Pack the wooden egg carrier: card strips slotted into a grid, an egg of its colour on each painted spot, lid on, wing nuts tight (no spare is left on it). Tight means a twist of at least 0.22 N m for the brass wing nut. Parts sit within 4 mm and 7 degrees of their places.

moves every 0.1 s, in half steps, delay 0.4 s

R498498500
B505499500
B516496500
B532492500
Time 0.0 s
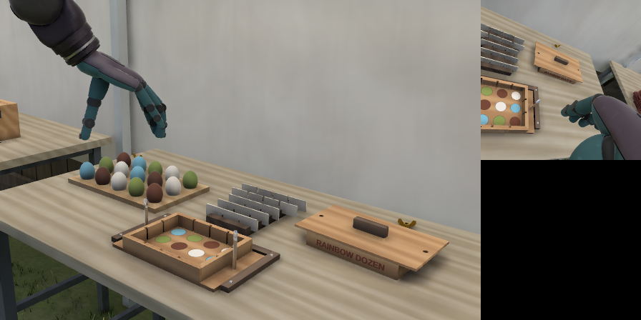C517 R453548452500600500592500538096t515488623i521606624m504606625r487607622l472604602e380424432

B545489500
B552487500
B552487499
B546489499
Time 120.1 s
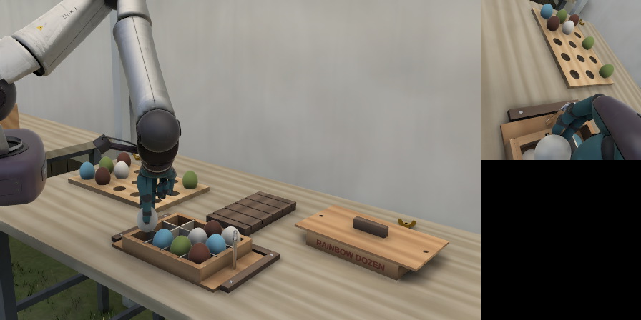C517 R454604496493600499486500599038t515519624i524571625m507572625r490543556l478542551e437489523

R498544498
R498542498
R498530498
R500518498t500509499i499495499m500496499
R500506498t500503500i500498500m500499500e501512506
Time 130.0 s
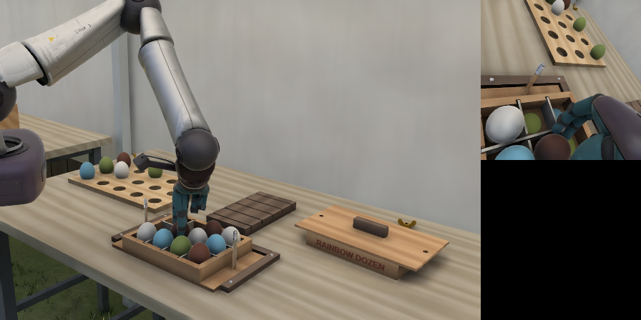C517 R471612498493600499485500599040t515519625i524574626m506574625r490542556l478542551e446501523

Rr500499505l501497506
Rr500500503l500499503
Rr500500502l500500502
Rt500501500r500500502l500500502
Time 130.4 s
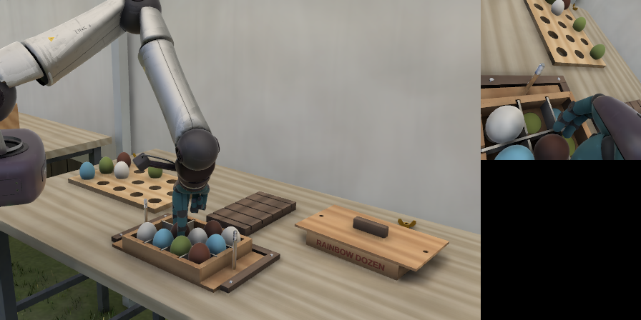C517 R471612498493600499486500599047t515516624i524577626m506577625r490541557l478542552e446501523

R498500498r500500502
Rr500500502
Rr500500502l500500501
R498498498r500500502
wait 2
R498478500l501499501
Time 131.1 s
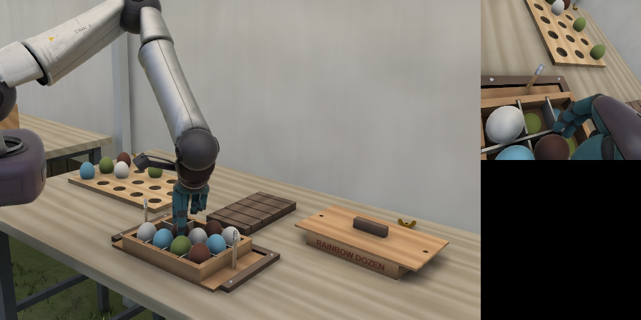C517 R471612498493600499486500599046t515516624i524577626m506577625r490540564l478540558e446501523

R499454506
R497436533500500498500
R495432569t500497500i500503500m500503500e429444529
R493448606499500496500e415454542
R491468631m500502500e413468549
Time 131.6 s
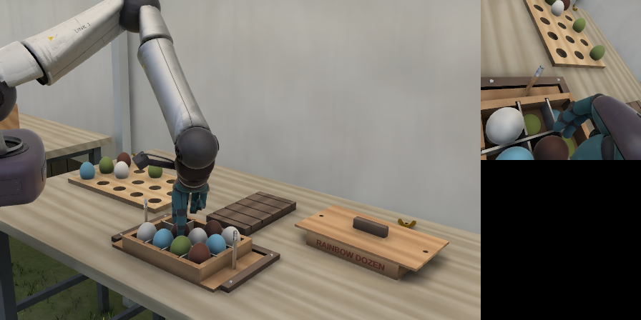C517 R471610498493600499486500599046t515516624i524577626m506577625r490540566l479539559e446500523

R490486646502500498500e419480547
R489498650502500498500e426490546
R492502652501500496500e432498542
R492502652e437502539
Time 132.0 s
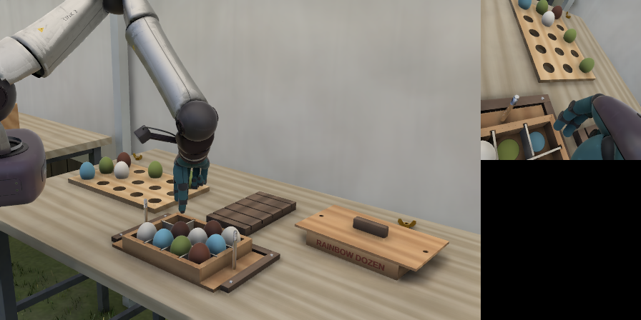C517 R471601511495600498486501599050t515514624i524579626m506580625r490540566l479539560e435491527

R489504650501500496500e443508536
R489504650e448514534
R490504652503500495500e452520533
R492502652e458524532
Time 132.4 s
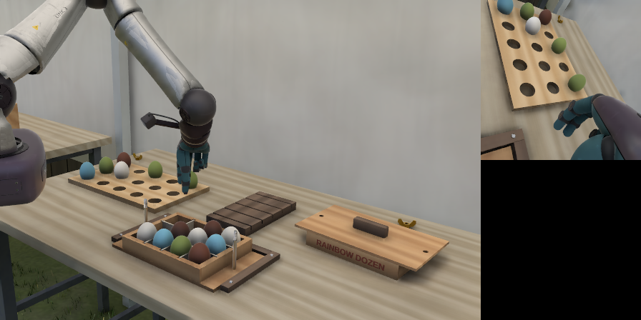C517 R470600533496600498485501599051t515514624i524580626m506580625r490540566l479539560e422489535

R491504648e464530533
R491508640502500498500e472534531
R492518610502500498500e482536527
R495524575
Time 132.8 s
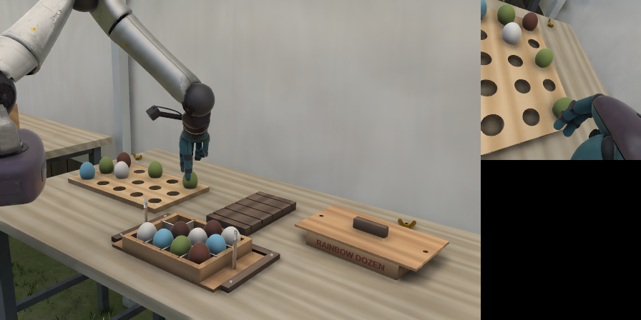C517 R468601559498600498485501599051t515514624i524580626m506580625r490540566l479539560e413491541

R496520538502500498500
hold
R498502502
hold
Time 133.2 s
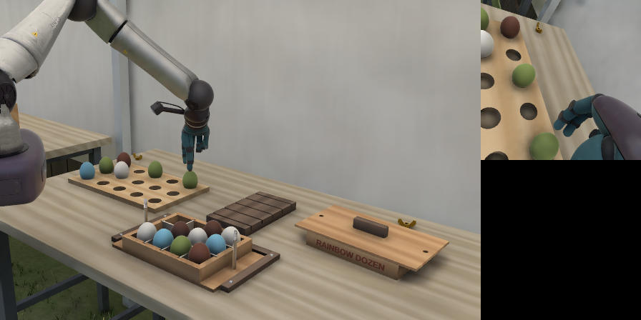C517 R467603583499600499485501599051t515514624i524580626m506580625r490540566l479539560e408496546

hold
hold
hold
R501496496
hold
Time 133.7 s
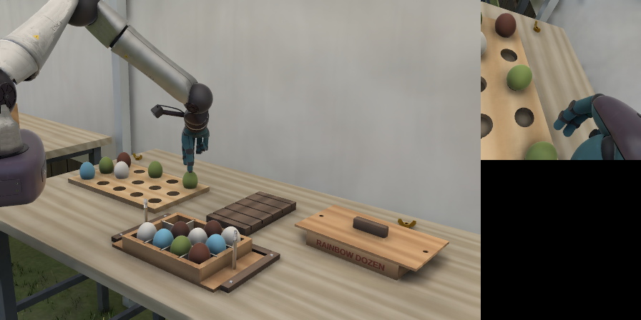C517 R467605588500600499485501599051t515514624i524580626m506580625r490540566l479539560e407499548

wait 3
R500516498
R500532498
R500544498
R500544498t500506500i500495500m500495500
R500532498502500500500
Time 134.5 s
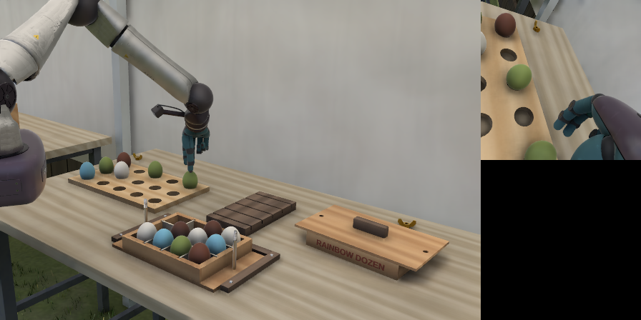C517 R467605588500600499485501599051t515514624i524580626m506580625r490540566l479539560e407499547

Ri500495500m500495500
R500506498t500504500i500494500m500495500
R498500498t500499500i500494500m500495500e495506505
Ri500494500m500495500
